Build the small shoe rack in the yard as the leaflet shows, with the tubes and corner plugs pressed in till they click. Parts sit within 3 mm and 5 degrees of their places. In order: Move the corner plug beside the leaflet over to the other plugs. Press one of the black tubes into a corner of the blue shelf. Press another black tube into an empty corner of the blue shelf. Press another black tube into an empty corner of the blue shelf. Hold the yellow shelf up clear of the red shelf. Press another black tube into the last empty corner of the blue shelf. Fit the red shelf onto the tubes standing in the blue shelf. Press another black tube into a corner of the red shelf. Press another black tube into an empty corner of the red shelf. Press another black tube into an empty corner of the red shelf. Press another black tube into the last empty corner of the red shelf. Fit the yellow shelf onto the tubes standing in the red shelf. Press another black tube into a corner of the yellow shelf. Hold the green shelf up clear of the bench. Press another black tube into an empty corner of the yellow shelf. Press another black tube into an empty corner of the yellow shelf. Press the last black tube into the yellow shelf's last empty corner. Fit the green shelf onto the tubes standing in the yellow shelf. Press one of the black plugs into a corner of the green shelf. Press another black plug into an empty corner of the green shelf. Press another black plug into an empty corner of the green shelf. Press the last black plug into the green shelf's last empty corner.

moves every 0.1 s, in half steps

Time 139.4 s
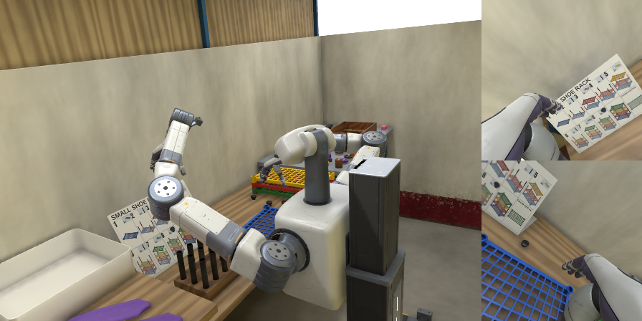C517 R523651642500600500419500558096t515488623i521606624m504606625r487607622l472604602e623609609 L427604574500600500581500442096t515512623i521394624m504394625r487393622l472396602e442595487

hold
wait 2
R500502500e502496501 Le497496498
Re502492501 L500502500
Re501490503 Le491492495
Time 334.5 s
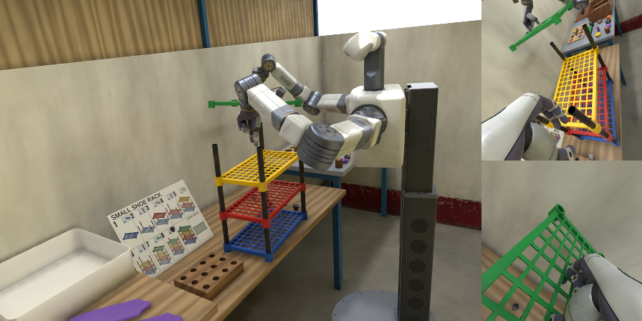C517 R507573722500600500415500553032t517513624i515577625m506545562r490543556l478542551e586580726 L507580565500600500509500400034t515478624i524429625m506429625r490460566l479461559e547566480

R478474436500462500500 L480572403500538500500
R485482437500456500500 L480584412500538500500
R489486436499456501500t497518498 L480586415500538500500
R495490428499454501500 L480588412499538501500
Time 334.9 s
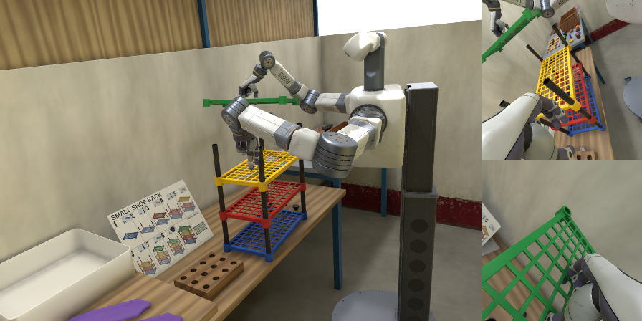C517 R503569709500600501405500530032t520513624i514577624m506545562r490543556l478542551e582578723 L503595547500600501483501401034t515478624i524429625m506429625r490459566l479461559e555571474

R499494424500454500500t493518497i503484498e492494494 L482586412499538501500
R505498421499454499500e499494499 L481584413499536501500
R508502418499454499500e497496497 L481582416500536500500
R512508414499454499500t493517497e486508488 L483574425500532500500
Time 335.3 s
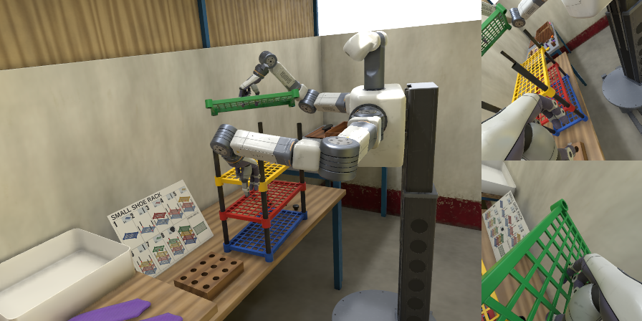C517 R504568692500600500400500497032t513514623i516577625m506545562r490543556l478542551e581577722 L499613528500600501457501410034t515478624i524429625m506429625r490459566l479461559e557573473

R514512410500454500500 L487560440499526501500
R515514406500454500500t502517498 L491540462499518501500
R517512404499454499500 L496518482
R518514406499456499500
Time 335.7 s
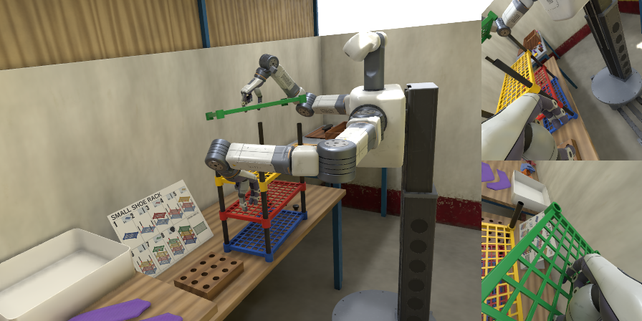C517 R507571674500600500406500467032t513514623i516577625m506545562r490543556l478542551e577580718 L497620522500600501448501415034t515478624i524429625m506429625r490459566l479461559e556574474

R519514407499456499500 L500500500
R518514406500456500500
R518514403500456500500
R517514404500456500500t503517498
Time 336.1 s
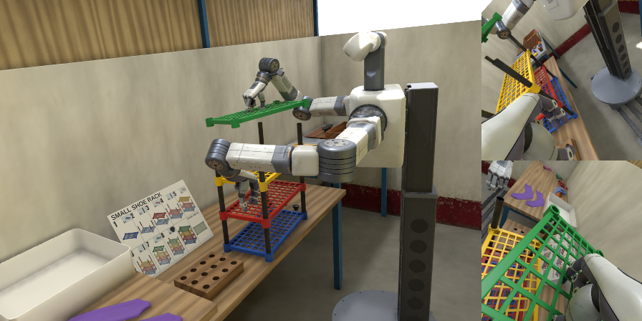C517 R510574655499600501420500441032t513514623i516577625m506545562r490543556l478542551e571583712 L497620522500600500448500414034t515478624i524429625m506429625r490459566l479461559e556574474

R517514404499456499500
R512518408499456499500
R505526412499456499500
R496530424500462500500
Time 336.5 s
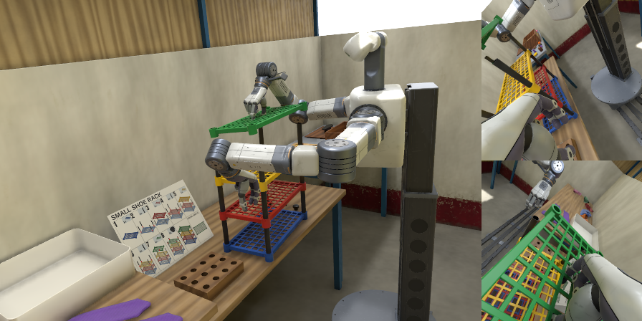C517 R512579638500600500440500420032t514514623i516576625m506545562r490543556l478542551e565586704 L497620522500600500448500414034t515478624i524429625m506429625r490459566l479461559e556574474

R490528443500470500500
R491520464500480500500
R495510483
R499502496
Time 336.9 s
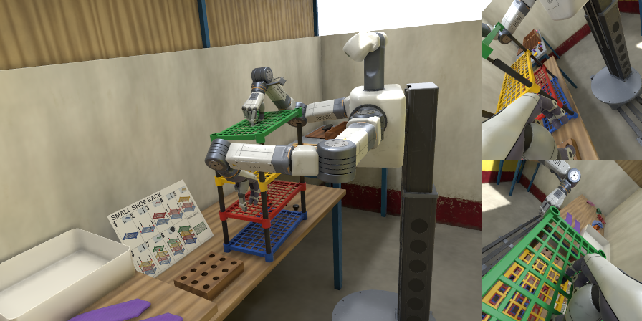C517 R511582631500600500450500413032t514514623i516577625m506545562r490543556l478542551e561588698 L497620522500600500448500414034t515478624i524429625m506429625r490459566l479461559e556574474

hold
Rt503517498
hold
R500502500499500501500
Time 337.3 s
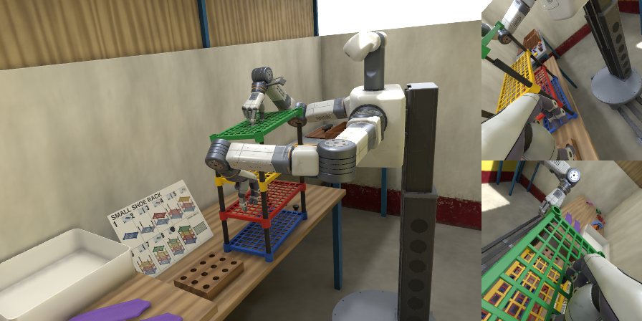C517 R511582631500600500450500413032t516514624i516576625m506545562r490543556l478542551e561588698 L497620522500600501448500414034t515478624i524429625m506429625r490459566l479461559e556574474

R501506501
R500510503497500500500
R500510503497500500500
R499510501497500503500
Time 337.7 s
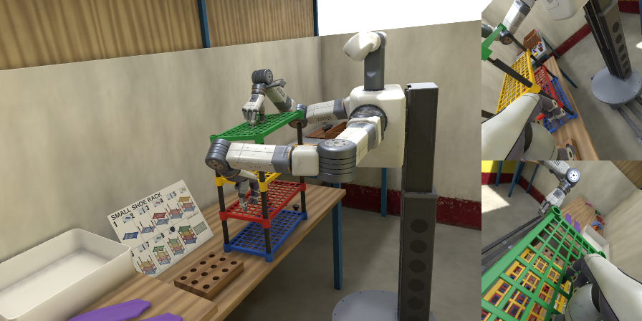C517 R511584632499600498450498413032t516514624i516576625m506545562r490543556l478542551e562590699 L497620522500600500448500414034t515478624i524429625m506429625r490459566l479461559e556574474

R500510500
R500516500499500501500
R501522501
R501528501
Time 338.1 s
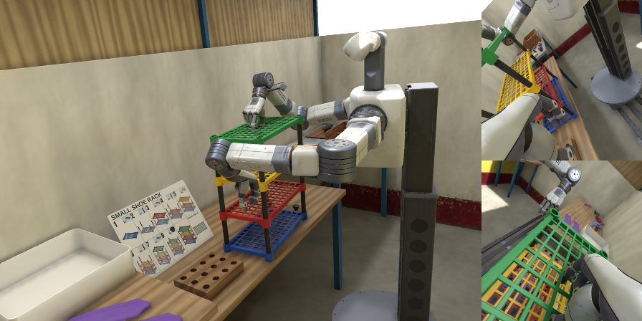C517 R511588632498600497450497413032t516514624i516576625m506545562r490543556l478542551e563593700 L497620522500600501448500414034t515478624i524429625m506429625r490459566l479461559e556574474

R500526500
R500518500
hold
hold
hold
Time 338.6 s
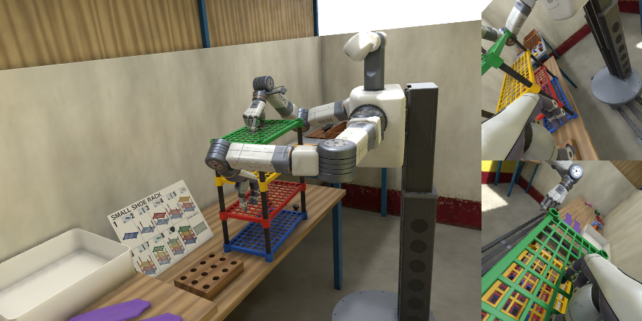C517 R510591632498600497450497413032t516514624i516576625m506545562r490543556l478542551e564595700 L497620522500600500448500414034t515478624i524429625m506429625r490459566l479461559e556574474

R500502500t501509499i500491499
Rt500501500i500499500
Rt500498500i500502500
R500502500t500496500i500504500
Rt500492500i500510500m500499502r500499502l500499501
R500502500t500487500i500515500m500499506r500499504l501498503
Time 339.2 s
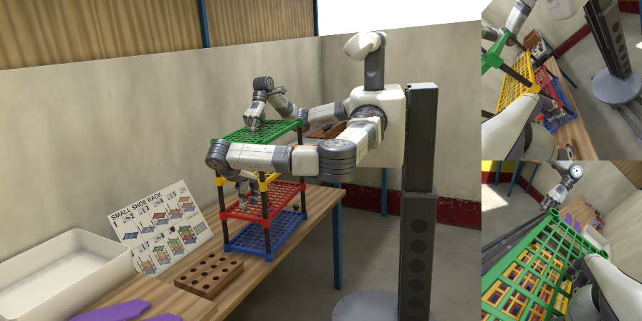C517 R510591632498600497450497413042t516507624i516585625m506544563r490542557l478541552e564595700 L497620522500600500448500414034t515478624i524429625m506429625r490459566l479461559e556574474

Rt500492501i500511501r500498507l501498506
R500496500m500500506r500499506l500500504
R500472500i499500500m500500506l500500502
R503446500m500500505r500500502l500500502
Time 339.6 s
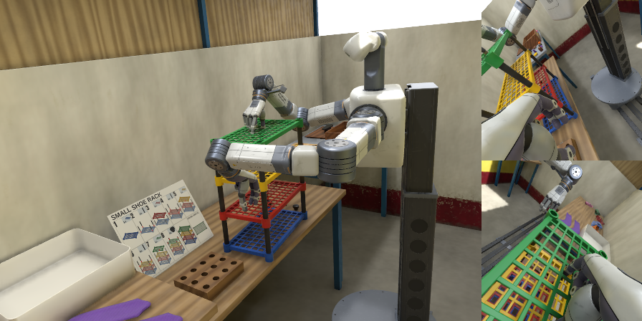C517 R510588632498600497450497413052t516501624i515592626m506544572r490540563l478540556e564594700 L497620522500600500448500414034t515478624i524429625m506429625r490459566l479461559e556574474

R517422495r500500502
R533416488m500500502r500500502
R551426481r500500502l501500501
R554444482l501500501
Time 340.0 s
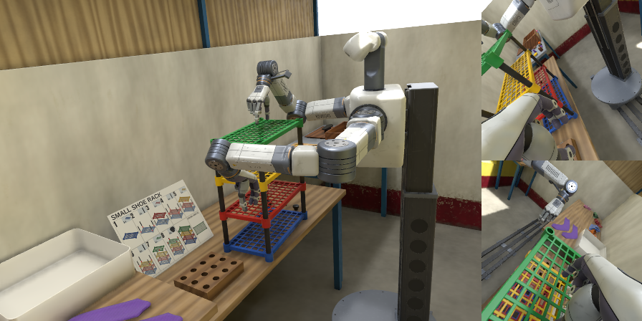C517 R516575630498600497450497413052t516501624i515592625m506544574r490540565l478540558e561585699 L497620522500600501448500414034t515478624i524429625m506429625r490459566l479461559e556574474

R520454495
R477458508l500499501
R449466516
R446474516
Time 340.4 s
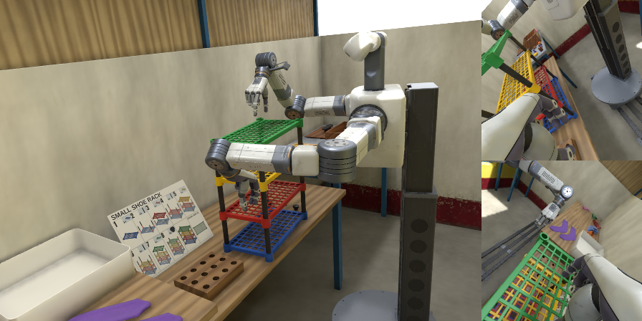C517 R514566631499600497450497413052t515501624i515592625m506544574r490540566l479539560e559579697 L497620522500600500448500414034t515478624i524429625m506429625r490459566l479461559e556574474

R464486512
hold
hold
hold
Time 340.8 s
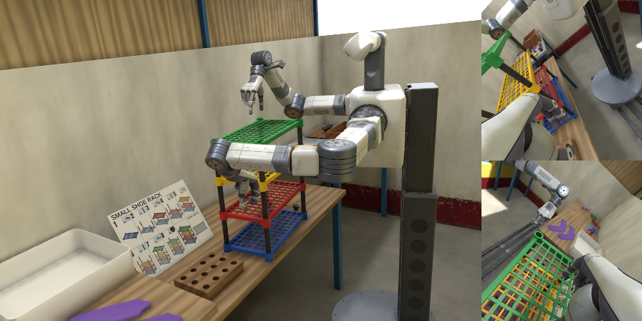C517 R511565632498600497450497413052t515501624i515592625m506544574r490540566l478539560e559576696 L497620522500600500448500414034t515478624i524429625m506429625r490459566l479461559e556574474

hold
Ri501501500
Rt499497500i502504500m500501511
Rt500492500i505509500m499513534
Rt500489499i506509500m499544548
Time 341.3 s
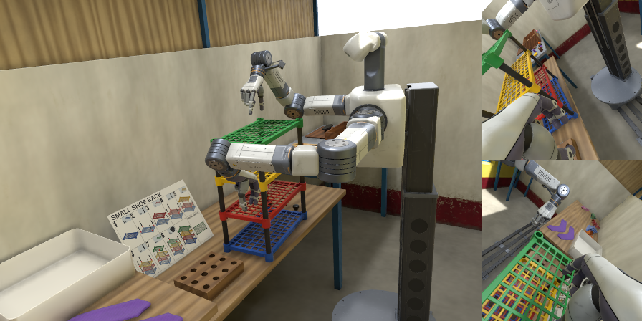C517 R511565632498600497450497413063t515496625i518599625m505548598r490540566l478539560e559577696 L497620522500600501448500414034t515478624i524429625m506429625r490459566l479461559e556574474

Rt500490498i507509499m500558538
Rm501548517
Rm501526501
Rt500499500m501509499
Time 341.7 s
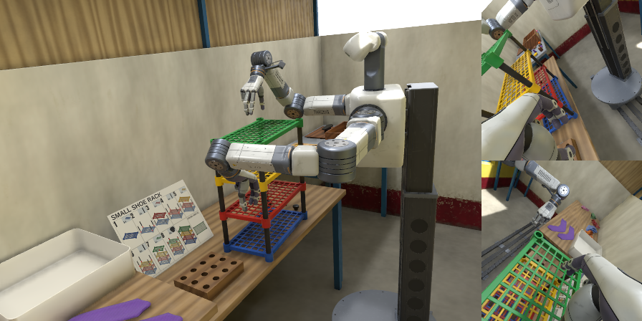C517 R511565632498600497450497413096t515488623i524606624m506604626r490540566l478539560e559577696 L497620522500600500448500414034t515478624i524429625m506429625r490459566l479461559e556574474

hold
R504500504500502500500t500513502i500493501m500493500
R515500522500510500500t500517502i500488501m500488500
R530500546500518500500t500514501i500487501m500488500e530502549
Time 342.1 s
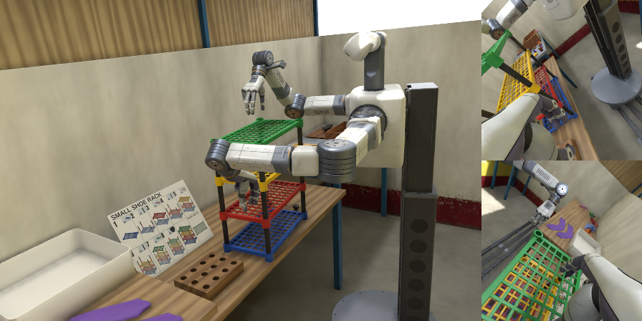C517 R512565634498600498447497415080t515501625i524596626m506597625r490540566l478539560e559577697 L497620522500600501448500414034t515478624i524429625m506429625r490459566l479461559e556574474

R549498575500526500500t500510500i500489500m500488500e555496581
R564498596501532499500t500499500i500500499m500499500e573494597 L501498501
R572500605500536497500t500505500i500497500m500496500r500500499l500501499e582496595 Le500498500
R572500605500538497500t500503500i500496500m500495500r500499500l501500500e594492593
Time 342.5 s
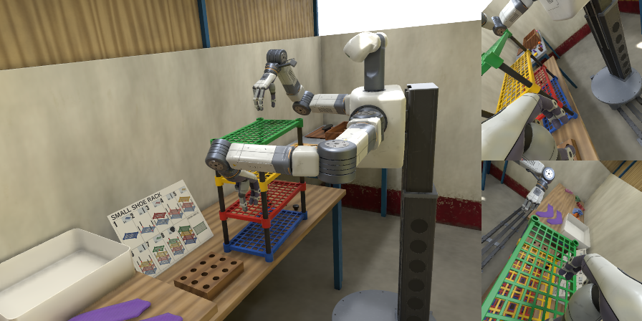C517 R523565650498600498432498427072t515504625i524591625m506591625r490540566l478539559e572577714 L497620522500600501448500414034t515478624i524429625m506429625r490459566l479461559e556575474

R571498604501538499500t500502499m500495500r500500501e600490585
R571502604501538499500t500502500i500496500m500496500r500500501e601498575
R570504605501538499500t500504500m500497500r500500499e603502565 Le499494501
R567514602502540496500t500512500i500495500m500494499r500500497l500500498
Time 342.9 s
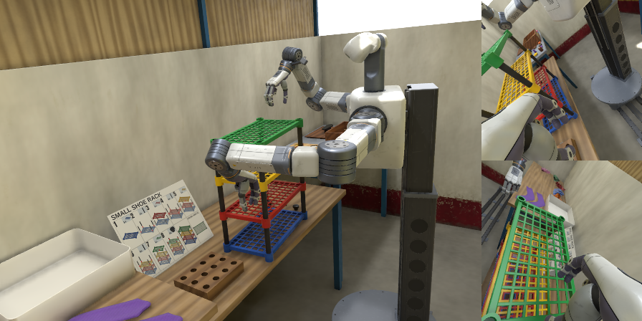C517 R538565672498600499414498449060t515510625i524585626m506585625r490540566l479539560e592576729 L497620522500600501448500414034t515478624i524429625m506429625r490459566l479461559e556575474

R561528593502542496500t500503500i500498500m500498500r500500499l500501500
R556548582502540496500t500497500i500500499m500501500r500500501
R548568571501530499500i500502500l500500501
R540588559501516499500
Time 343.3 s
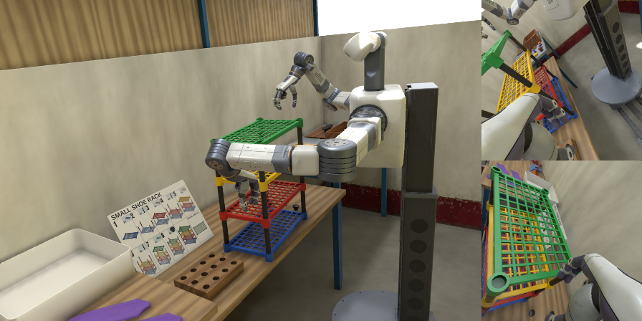C517 R548575688500600500404500471059t515510625i524584625m506584625r490540566l479539559e614580737 L497620522500600501448500414034t515478624i524429625m506429625r490459566l479461559e556574474

R529608542
R518620527
R508624512
R501626504
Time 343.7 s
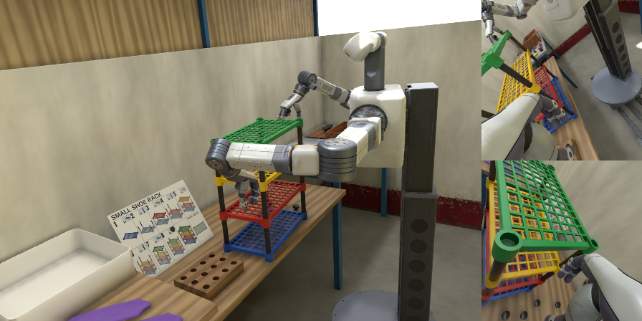C517 R552598693501600500404501472060t515509625i524585625m506584625r490540566l479539559e637584739 L497620522500600501448500414034t515478624i524429625m506429625r490459566l479461559e556574474

R500628500
R500628500
R501628501
R500626500
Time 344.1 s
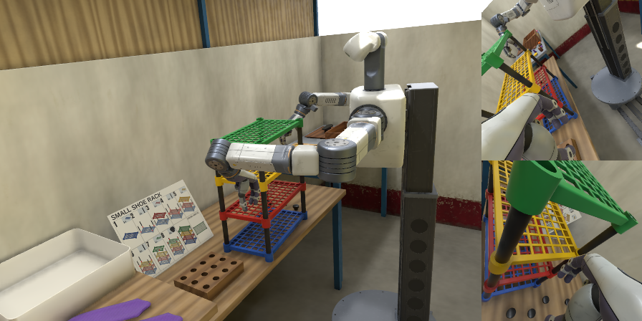C517 R552623693501600500404501472060t515509625i524585626m506584625r490540566l479539559e647583738 L497620522500600501448500414034t515478624i524429625m506429625r490459566l479461559e556574474

R500626500
R500628500
R500626500
R500626500
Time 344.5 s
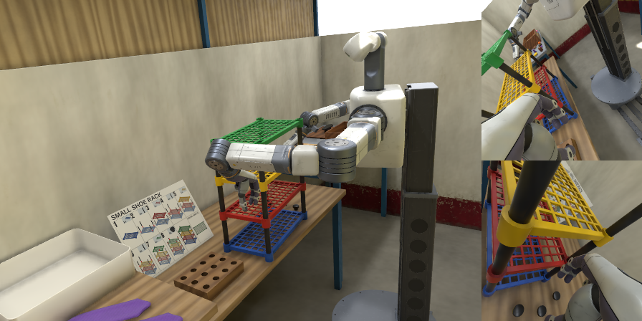C517 R552648693501600500404501472060t515509625i524585626m506584625r490540566l479539559e648588737 L497620522500600501448500414034t515478624i524429625m506429625r490459566l479461559e556574474

R500626500
R500628500
R500628500
R501626501
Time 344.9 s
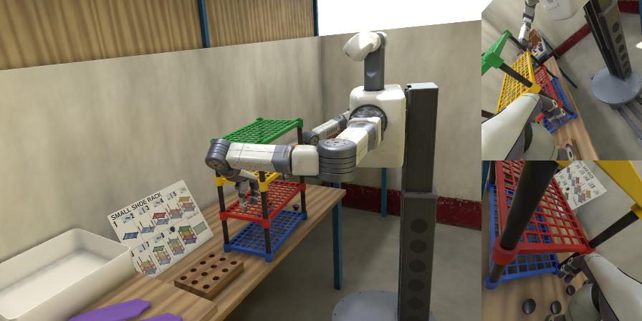C517 R552673693501600500404501472060t515509625i524585626m506584625r490540566l479539559e646599735 L497620522500600500448500414034t515478624i524429625m506429625r490459566l479461559e556574474

R501624501
R500616500
R500594500
R500566500
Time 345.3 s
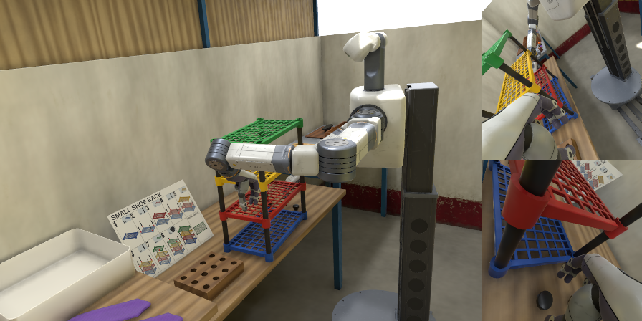C517 R552694693501600500404501472060t515509625i524585626m506584625r490540566l479539559e644611730 L497620522500600500448500414034t515478624i524429625m506429625r490459566l479461559e556574474

R500534500
hold
hold
hold
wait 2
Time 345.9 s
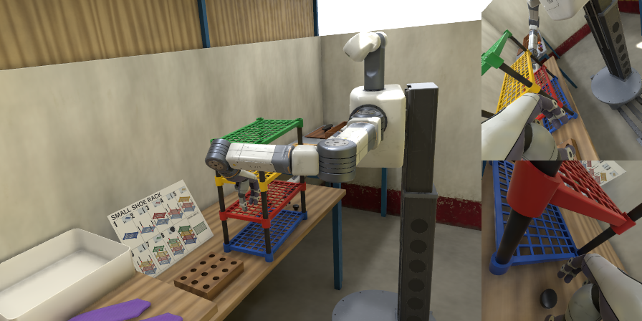C517 R552696693500600500404500472060t515509625i524585626m506584625r490540566l479539559e644614729 L497620522500600500448500414034t515478624i524429625m506429625r490459566l479461559e556574474

R500514500t500504500i500495500m500495500
R499526499
R499534499t500504500i500495500m500495500
R497530500t500504500i500495500m500495500
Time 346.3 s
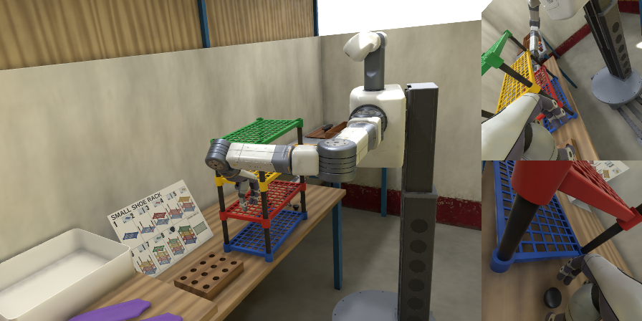C517 R552700693500600500404500472052t515513625i524580626m506580625r490540566l479539559e643616728 L497620522500600500448500414034t515478624i524429625m506429625r490459566l479461559e556574474

R499524501t500504500i500495500m500495500
R500516500t500504500i500495500m500495500
Rt500504500i500494500m500495500
Rt500505500i500495500m500495500
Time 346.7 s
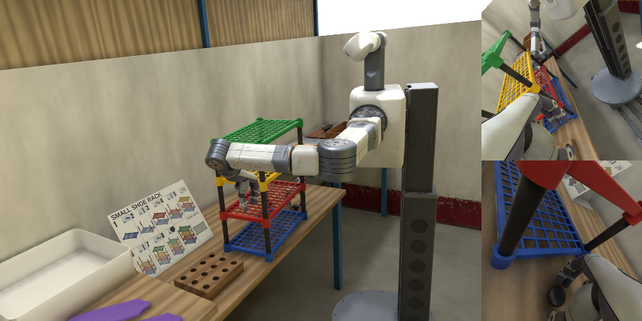C517 R552704693500600500404500472040t515518625i524573626m506573625r490540566l479539559e643618727 L497620522500600500448500414034t515478624i524429625m506429625r490459566l479461559e556574474

Rt500505500i500494500m500495500
Rt500505500i500494500m500495500
Rt500505500i500494500m500495500
R500496500t500506500i500494500m500495500
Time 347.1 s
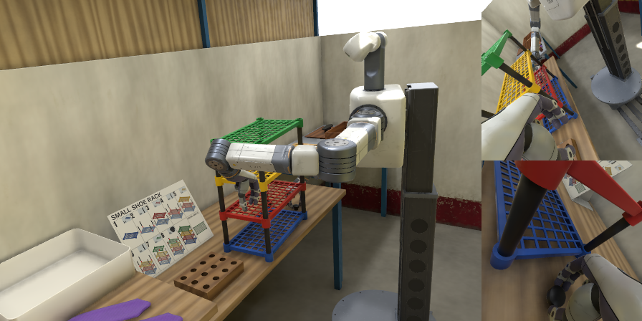C517 R552704693500600500404500472030t515522625i524567626m506567625r490540566l479539559e643618727 L497620522500600501448500414034t515478624i524429625m506429625r490459566l479461559e556574474

R500476500t500501500i500499500m500495500
R500448500m500495500
R500416500t500507498i499495498m500499499
R499394499t501515497i499492498m500498498r500501498l500500498
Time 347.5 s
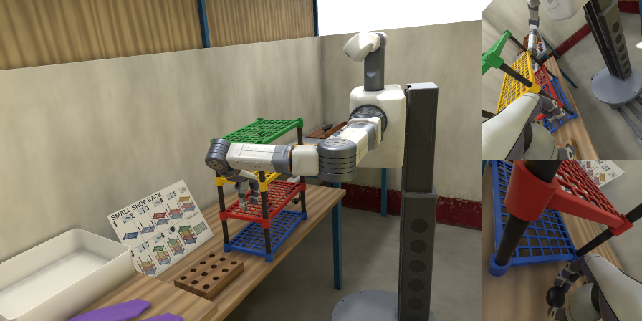C517 R552692693500600500404500472027t515523625i524565625m506564625r490540566l479539559e644613729 L497620522500600500448500414034t515478624i524429625m506429625r490459566l479461559e556574474

R499380499t501516496m500497498r500500497l501500497
R500376500i499492498m500495498
R500376500t502516497i499491498m500494498r500500497l501501497
R500374500t502517496i498489497m500493497r500500497
